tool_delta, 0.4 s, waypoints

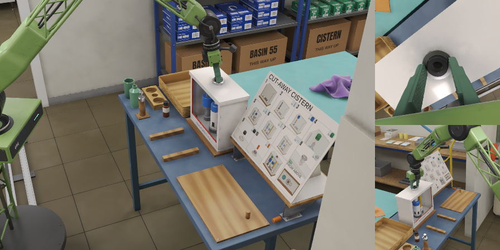R 126 857 1616, 21 98 0, 6 -1 -100, 40. Base. Camera 1908, 0 56 83, 100 0 0

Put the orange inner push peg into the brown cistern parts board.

R504511469500500499491 B500500500
